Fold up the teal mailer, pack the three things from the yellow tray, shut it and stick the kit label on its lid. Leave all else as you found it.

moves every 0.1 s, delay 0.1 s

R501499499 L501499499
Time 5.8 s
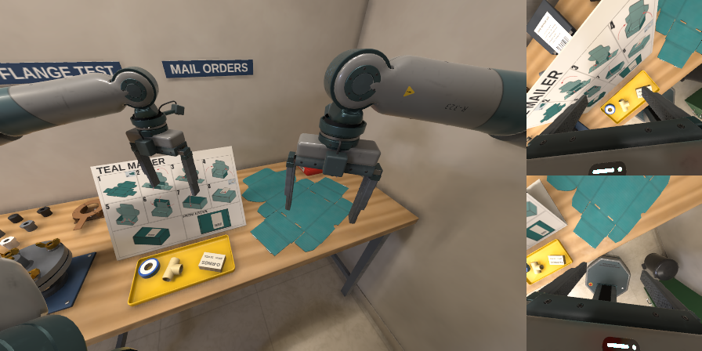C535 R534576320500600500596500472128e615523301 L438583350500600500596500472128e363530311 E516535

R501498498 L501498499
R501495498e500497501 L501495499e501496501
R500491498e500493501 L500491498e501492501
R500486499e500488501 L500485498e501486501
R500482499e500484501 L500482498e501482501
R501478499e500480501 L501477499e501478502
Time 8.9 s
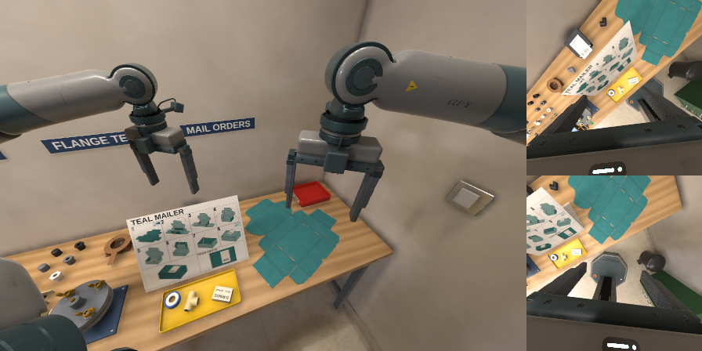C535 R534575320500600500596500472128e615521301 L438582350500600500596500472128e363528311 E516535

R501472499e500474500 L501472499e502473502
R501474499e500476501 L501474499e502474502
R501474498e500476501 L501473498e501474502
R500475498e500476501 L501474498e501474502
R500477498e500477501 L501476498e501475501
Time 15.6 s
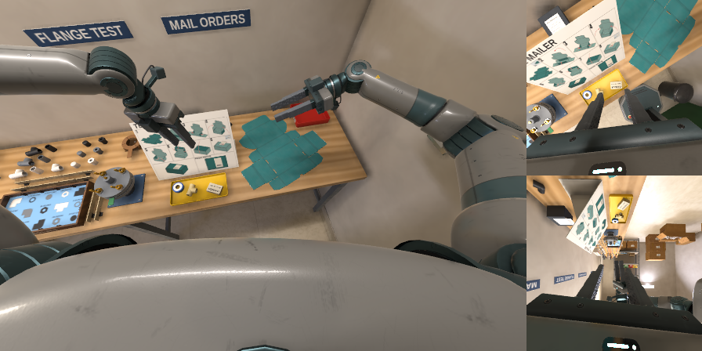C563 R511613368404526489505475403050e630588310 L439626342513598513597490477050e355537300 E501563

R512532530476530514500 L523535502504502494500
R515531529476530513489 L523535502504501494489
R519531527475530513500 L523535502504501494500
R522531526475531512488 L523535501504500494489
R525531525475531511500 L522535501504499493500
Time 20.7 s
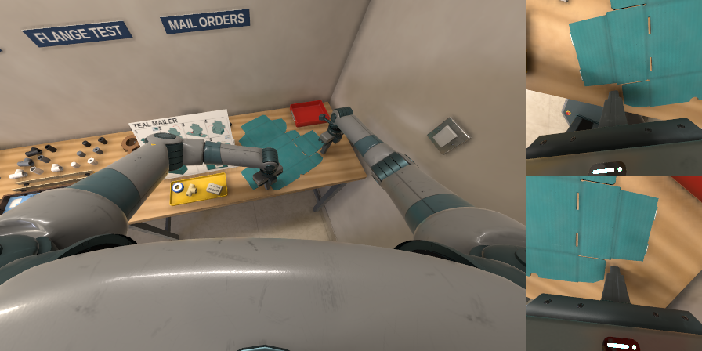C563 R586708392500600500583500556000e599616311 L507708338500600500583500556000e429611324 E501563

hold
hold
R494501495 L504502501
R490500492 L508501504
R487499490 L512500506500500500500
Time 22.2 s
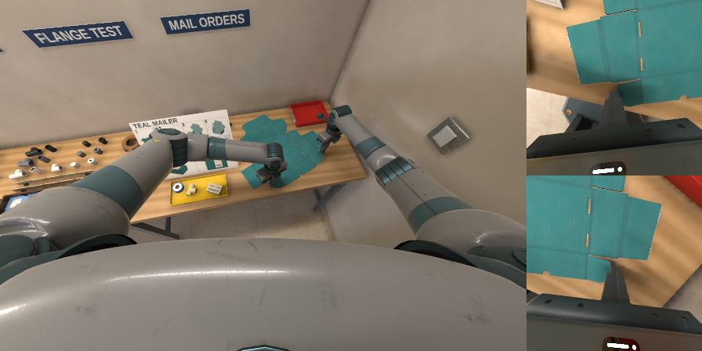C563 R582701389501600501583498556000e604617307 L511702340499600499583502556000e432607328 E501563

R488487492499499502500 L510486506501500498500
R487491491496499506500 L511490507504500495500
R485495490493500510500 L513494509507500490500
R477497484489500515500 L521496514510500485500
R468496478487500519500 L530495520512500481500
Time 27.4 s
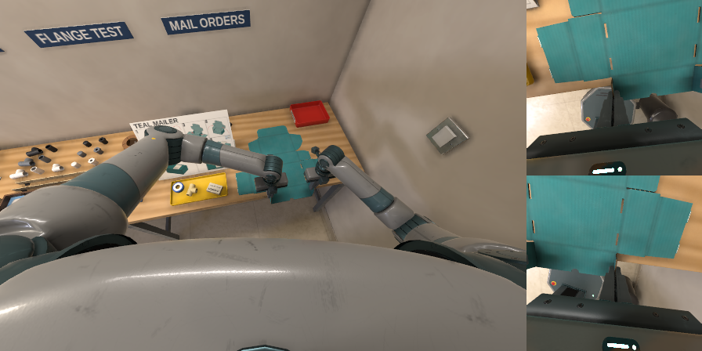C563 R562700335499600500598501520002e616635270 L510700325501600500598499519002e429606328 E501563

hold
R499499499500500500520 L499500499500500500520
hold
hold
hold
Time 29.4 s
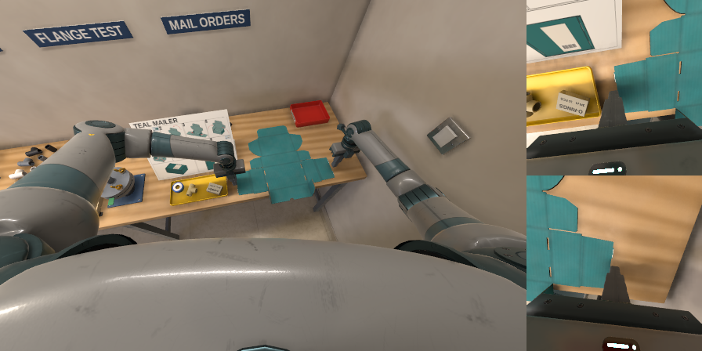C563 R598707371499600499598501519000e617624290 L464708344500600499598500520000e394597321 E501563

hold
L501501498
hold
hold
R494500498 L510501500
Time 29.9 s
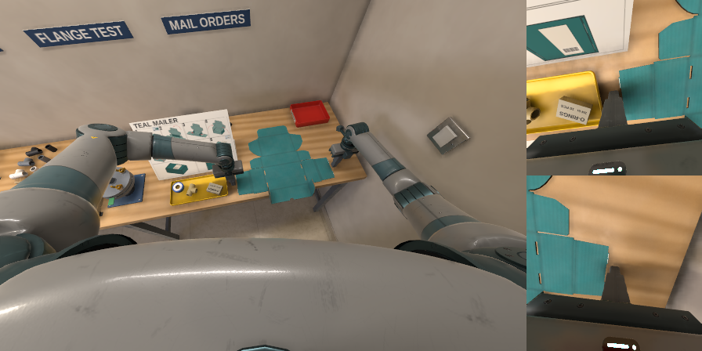C563 R598709372500600500598500520000e616624290 L463709345500600500598500520000e394597321 E501563

R489501497 L517502502
R486501496
R488501496 L509501500
L504493500
R492500498 L504485500
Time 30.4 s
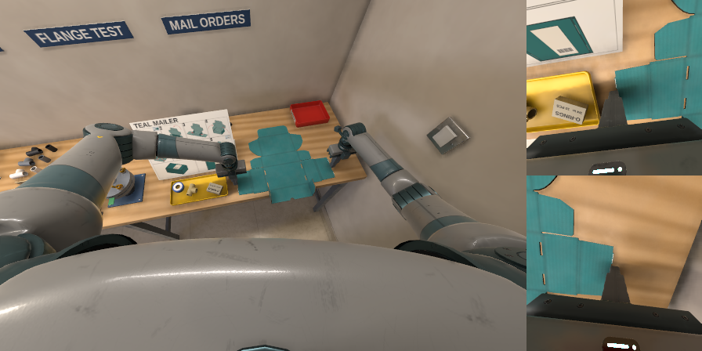C563 R595708371502600500598498519000e615625290 L466708345498600499598502520000e397598322 E501563

R493492498 L506479501
R493484497 L509477500
R492479497 L511479500e501490506
R491479497 L512481501e502490506
R489481498 L513482501e504491507
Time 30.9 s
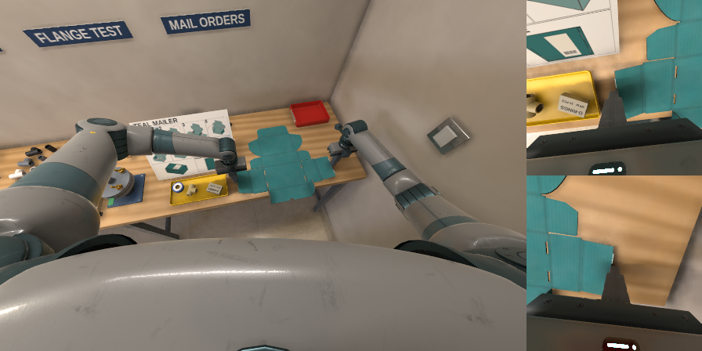C563 R594703371501600500598499519000e617624289 L468700345499600500598501520000e396594324 E501563

R488482498 L514484502501500497500
R487484497 L514489502501500494500
R486485497 L514495502502500490500
R486490497499500506500 L515499502503500486500
R486496497498500510500 L516500502504500484500
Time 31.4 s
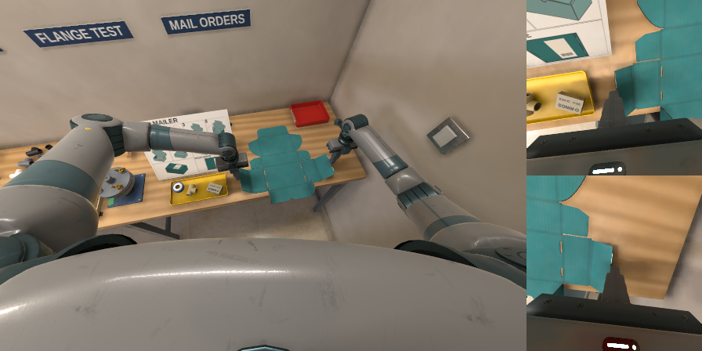C563 R590696370498600500598502519000e618623290 L473696347510599502598490520000e394592324 E501563

R486500497497500514500 L515498502504500481500
R486499497497499516500 L513490502504500480500
R486495496497500518500 L513483502504499479500
R487490495496500520500 L515478502504500480500e477497484
R486483495496500521500 L520475503503500485500e488495493
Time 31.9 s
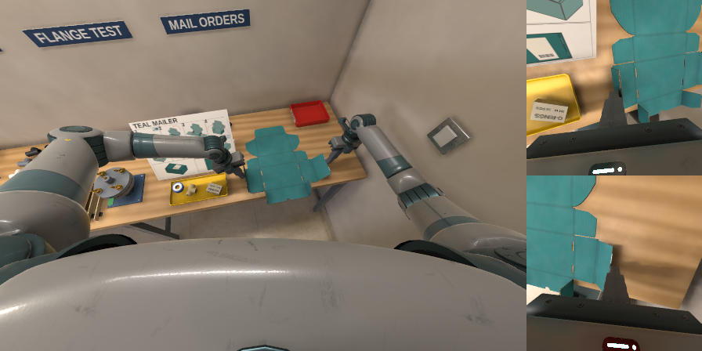C563 R585695369476597495595524519000e618623289 L479691347536593507591463519000e382594315 E501563

R483478496496500520500 L524474504502500491500e500495503
R479476496497500515500 L529477505e513497512
R476475495498500509500 L531481505500500500500
R473477493500500503500 L532485505
R470480493500500499500 L532489505500500501500
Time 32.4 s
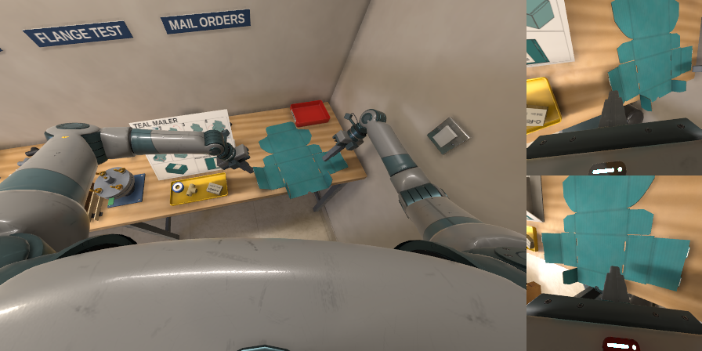C563 R574684367458590491588543518000e618623289 L492682350542590508588457518000e386592319 E501563

R467485492 L530494505
R466489492 L526498504
R468495493 L514500502
R473498494 L498501498
R486499496 L474501494500500503500e485492495
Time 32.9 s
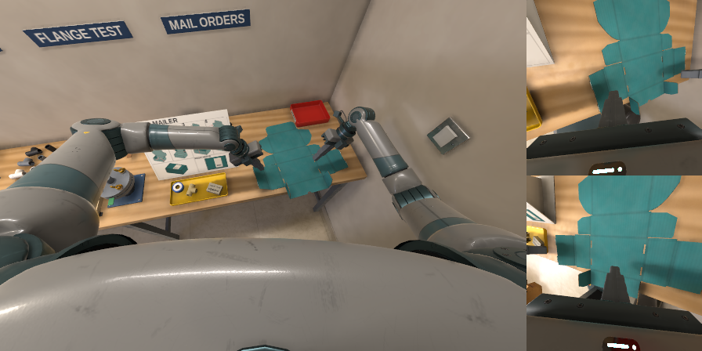C563 R561681364459591491589542518000e614626289 L499681351542591508589457518000e394594323 E501563

R500499499501500500500 L456502490499500506500e476487492
R524500503501500498500 L450507489498500512500e482486496
R542503507502500494500 L453514490497500517500e495490502
R550507510502500488500 L456524490496500521500e509495508
R548514509503500483500 L457531490495500523500
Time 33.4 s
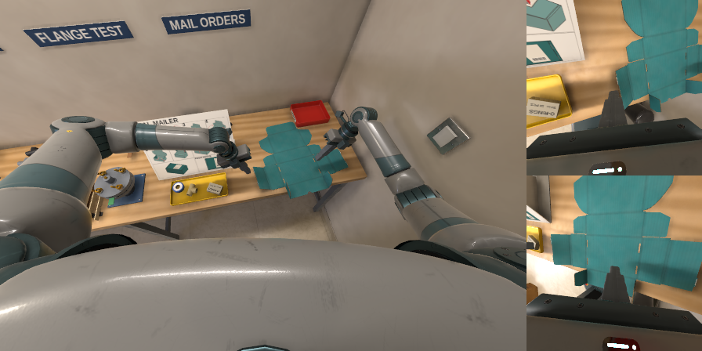C563 R572682367465593493591536518000e618624289 L481686348524597505595475519000e389590322 E501563

R545524508504500479500 L458528491495500522500
R544530507505500477500 L462519497496500520500
R541526507505500478500 L472513522498500513500
R534518511505500481500 L484513549e524498514
R517513531503500487500 L499517562500500501500e532503515
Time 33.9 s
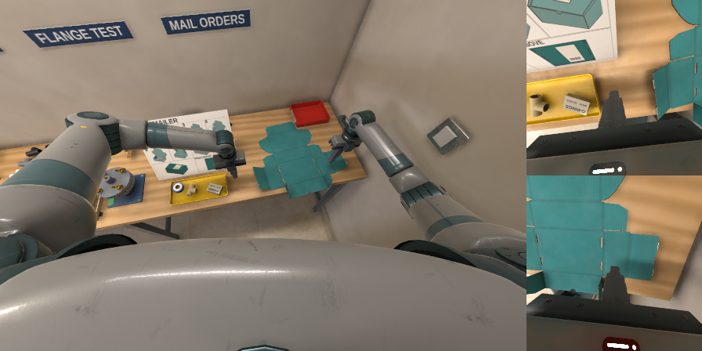C563 R592694372498600499598502520000e620622290 L466697356499600500598501520000e396590326 E501563

R498514552 L511520559500500499500e540509515
R480517562500500499500 L528526543e550518512
R470520558 L542531527e558524509
R456524532 L538527509
R445528502 L520519499
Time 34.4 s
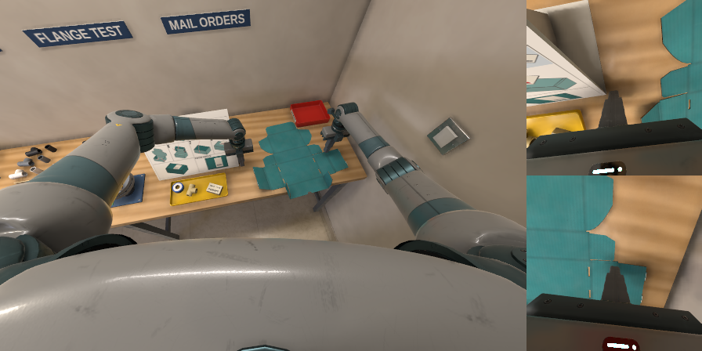C563 R581703392500600499598500520000e599617310 L479708370500600499598500520000e416596330 E501563

R454524486 L503506495
R477514488 L498502495
R497505496 L498501495
hold
hold
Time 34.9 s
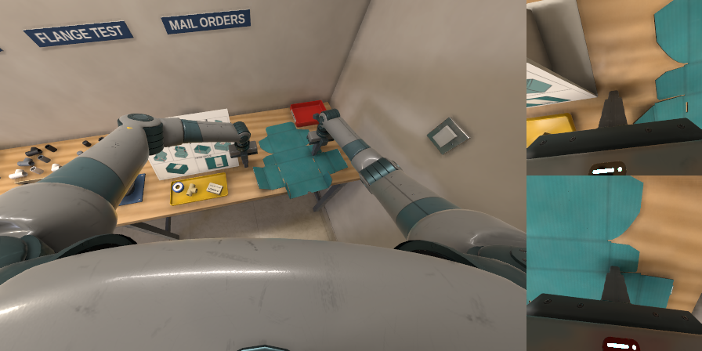C563 R573708390500600500598500520000e593621309 L479708371501600500598499520000e417597331 E501563

R503504499 L503488485501498496500
L508477473502497493500
R502505499 L514473462502496490500
R502506498 L518479456502495489500
L519489452502495489500e473507485
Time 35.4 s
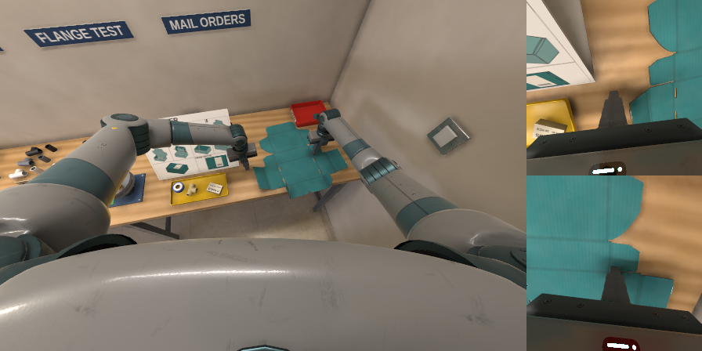C563 R574708391500600500598500520000e593621310 L484701358512599504596487525000e406596328 E501563

L520493454502495489500e477510484
L520494469502497489500
L520490487502499489500
L519485501503500489500
L520482505503500489500
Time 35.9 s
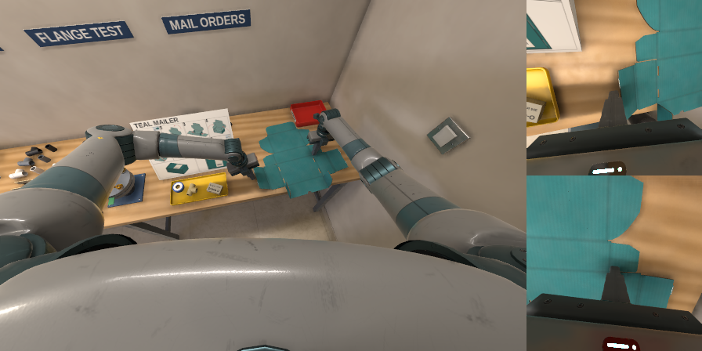C563 R574708391500600500598500520000e593621310 L492696349528596508592471527000e398599322 E501563

L522480506503500489500
L524480507503500490500
L526479507502500492500
L526479507501500494500e509495508
L528480507
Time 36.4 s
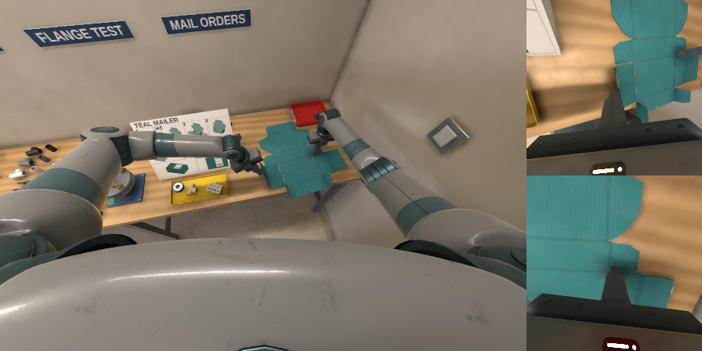C563 R574708391500600500598500520000e593621310 L501688352539591511587459526000e398599322 E501563

L529481508
L530484508
L532487509
L531492509
L529495508
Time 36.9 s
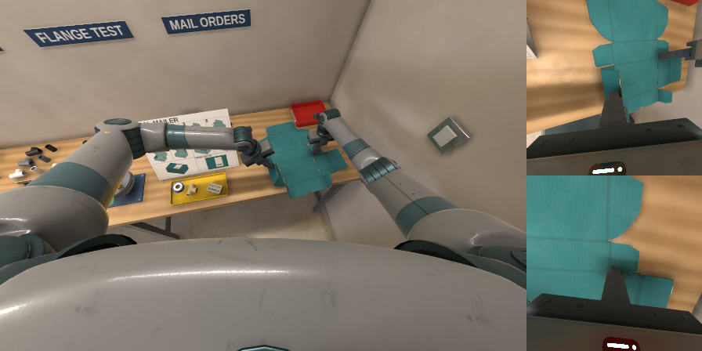C563 R573708391500600500598500520000e593621310 L514682355541591511587458526000e408598328 E501563

L519498505
L507499502e508497504
L488501496500500502500
L472502491499500504500
L462506488498500509500
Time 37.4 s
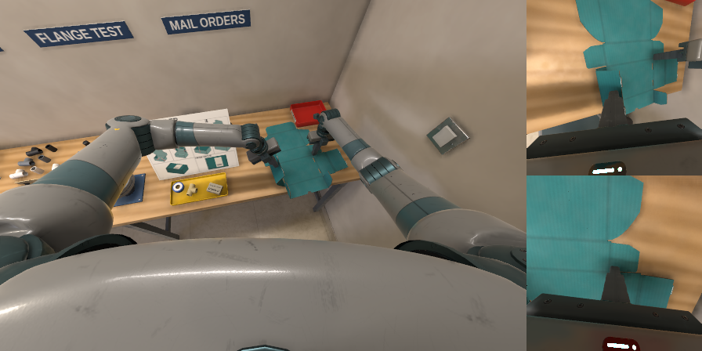C563 R573708391500600500598500520000e593621310 L513682355538592511588461527000e409597329 E501563

L459511488496500513500
L459519487495500517500e501492505
L458526487494500520500
L459526487494500521500
L463520489494500520500
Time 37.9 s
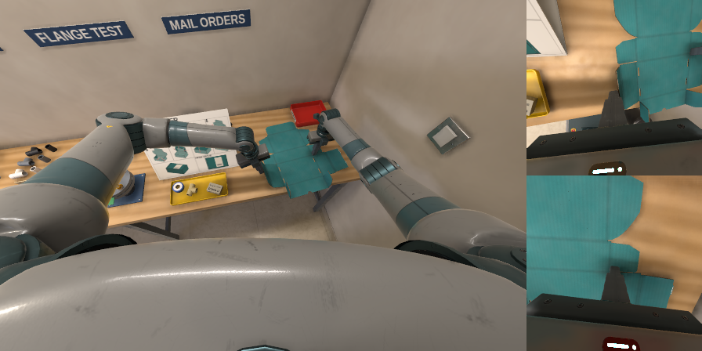C563 R573708391500600500598500520000e593621310 L494691349512599503595487529000e408594330 E501563

L475511492496500513500
hold
hold
L500499500500500501500
hold
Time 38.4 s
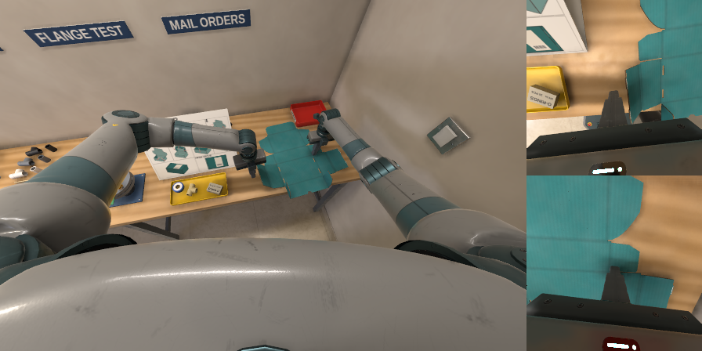C563 R573708391500600500598500520000e593621310 L490693348504600501596496529000e410594331 E501563

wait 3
L501500500
hold
hold
L501500500
R502506498
hold
hold
R504486491500499500500 L507495478
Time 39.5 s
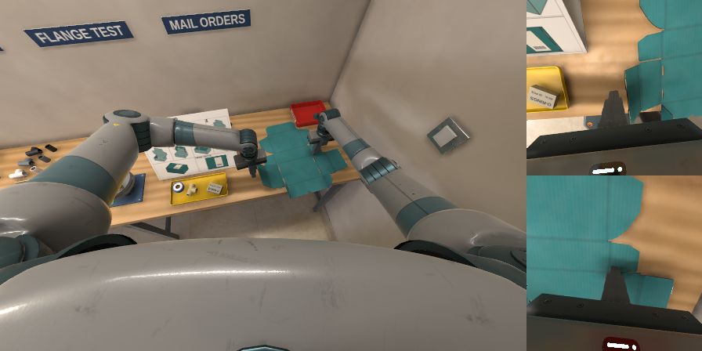C563 R573708391500600500598500520000e593621310 L490693348503600501596497529000e411594331 E501563

R506467482500499500510 L513490457500500501510e504503500
R510455468500497500509 L521486441500501501509e511505501
R512457456500496500519 L527484442500501502515
R513466446500495501500 L539486458
R513472444500495501530e543501462 L551489479499500502518
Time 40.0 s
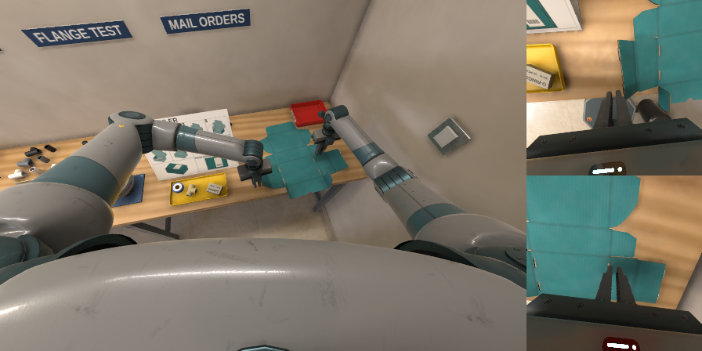C563 R577693377501600501597499524010e609623297 L500688328502600501596498528025e417597331 E501563

R513477442499496501500 L560492497
R513482441499497500500 L564495507e565501508
R512494441 L562501510
R510507444 L557510510500500500500
R506528460 L539530506
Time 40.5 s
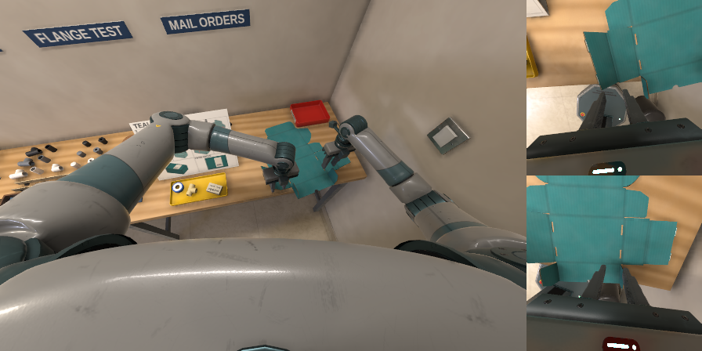C563 R582687354500600501596499528040e626624277 L524686329500600500596500528041e444599333 E501563

R502542478 L520545503e528523485
R499536493 L505539501
L499521501
R499503500
hold
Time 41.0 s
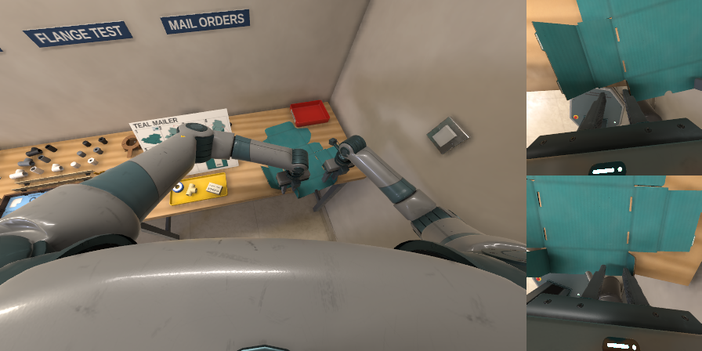C563 R583700346500600500596500528040e625627272 L532700330500600499596500528041e451605329 E501563

hold
hold
hold
hold
R499499499
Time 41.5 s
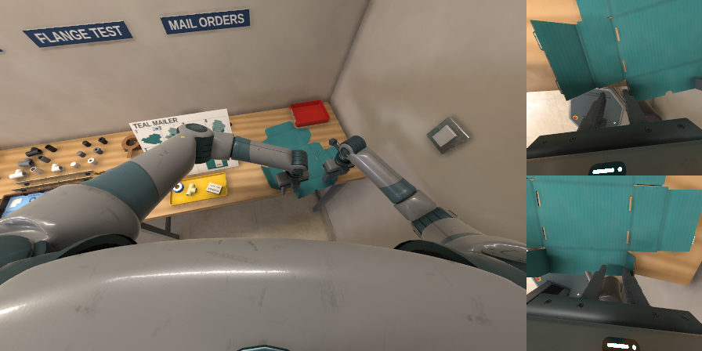C563 R583700346500600500596500528040e625627272 L532700331500600500596500528041e451605329 E501563

hold
L498498499
hold
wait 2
R506499504500497500500 L505499499500498500500
R514499508499494500500 L512499499500496500500
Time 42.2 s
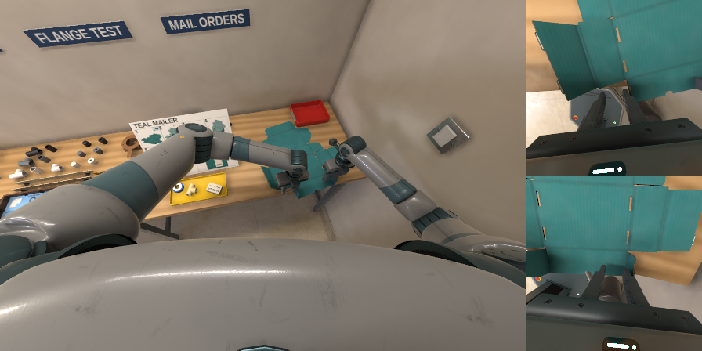C563 R584700346500600500596500529040e626627272 L532700331500600500596500529041e451605329 E501563

R520498512499492500500 L517499498500495500500
R519498512500492501487 L518500498501495500491
R512498508 L517499498501495500500
R504498503500498500487 L516499498501495500487
L512498499500496500500
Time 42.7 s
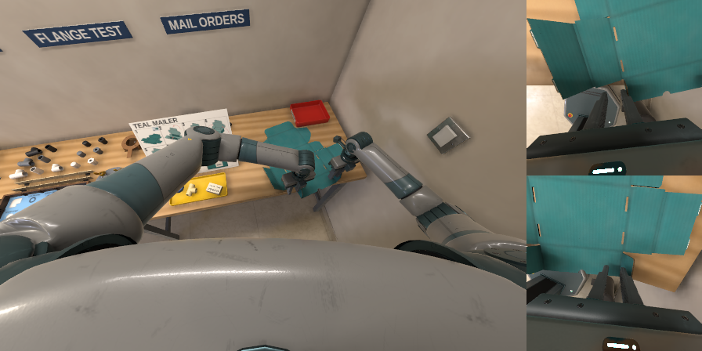C563 R591700351499600499593501538015e628624275 L539700330500600500594500535023e458607327 E501563

L507499500
hold
hold
hold
R499499498501500500486 L499499499500500499491
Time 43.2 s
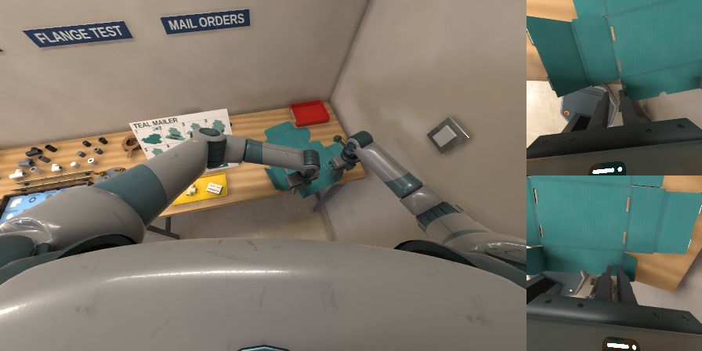C563 R591700351500600499593501538014e628624275 L542700330500600500593501538023e461607327 E501563

hold
hold
hold
R493499496500501500500 L499499499501500500486
R482499490500503500500
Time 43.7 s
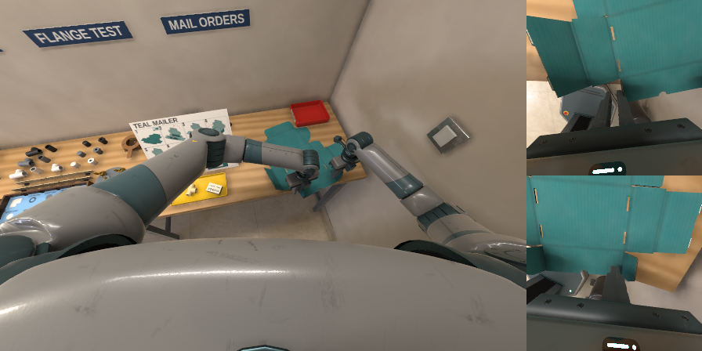C563 R590700350500600500593501538000e628624274 L542700331500600500593500538000e460607327 E501563

R469499483500505500500 L492499498500501500500
R460498477500507500500 L480499495500503500500e484496505
R454498474500509499500 L466499493500506500500
R451498474500509500500 L455499491500508500500
R453499475499509500500 L448499490500509500500
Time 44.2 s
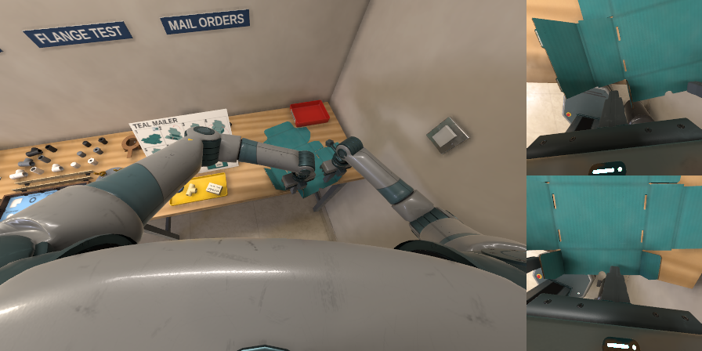C563 R573700341500600500596500527000e621631271 L532700329500600501595500532000e451606329 E501563

R459499478499508500500 L446499490500509500500e451495505
R469499484500506500500 L450499491500509500500e455493504
R482500491500503500500 L456500491499508501500e462492503
R494499496 L467500493499505501500
hold
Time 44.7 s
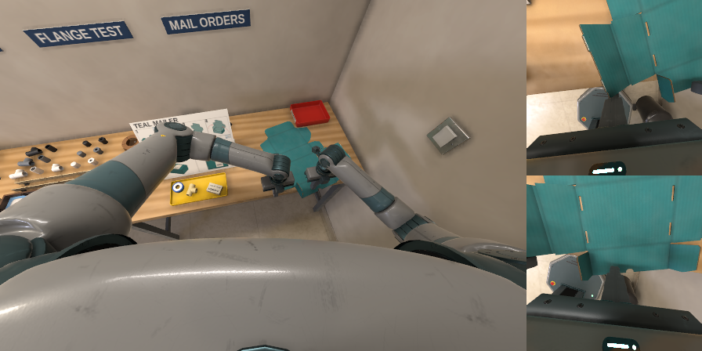C563 R562700335500600500598500520000e616635270 L512700325500600500598500520000e432604330 E501563

L493499498500501500500
L499499499
hold
hold
R502481501500499501500 L506496482
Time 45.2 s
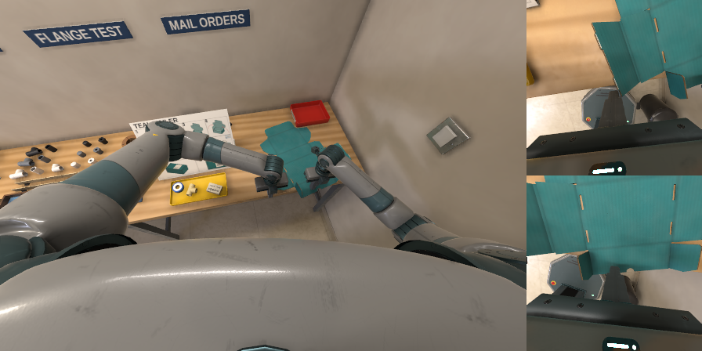C563 R562700335500600499598500520000e615635269 L510700325500600500598500519000e430604330 E501563

R507463503500497501500 L514492466500499500500
R516455508499495503500 L525484461500496500500
R526461512499492504516 L531477471500493500510e530503500
R535475518498491505500 L536471488500490500507e534495504
R542487523498490505517 L538469503500489501511
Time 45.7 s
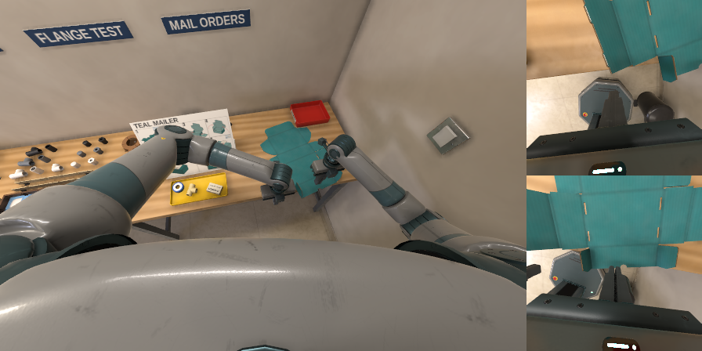C563 R570685340495600498596505528016e624628273 L521693313500600500597500526006e440606330 E501563

R544495525498490505500 L540471516500489500500
R545496525499490505517 L540476523500489500530
R545497525499492505500 L540484529500491500500
R544499524499494504500 L539493531500493500504
R537511520500496502500 L533509530500496499500e533498496
